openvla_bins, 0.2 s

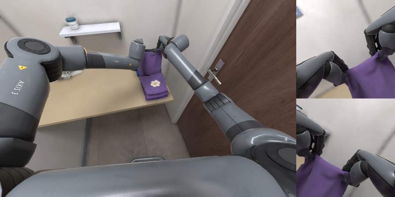R 73 -345 702, -27 16 95, -20 -97 11, 2, tips 13 34 123, 24 49 125, 6 54 125, -13 49 122. L -42 -320 688, 7 10 99, 19 97 -11, 0, tips 19 -41 123, 24 -57 126, 6 -55 126, -13 -48 121. Base. Head -4 55. Camera 629, 0 -57 -82

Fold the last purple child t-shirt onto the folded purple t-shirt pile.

130 138 128 128 128 128 0 128 128 128 128 128 128 128 128 128 128 128 128 129 137 128 128 128 128 0 128 128 128 128 128 128 128 128 128 128 128 128 128 128 128 128 128
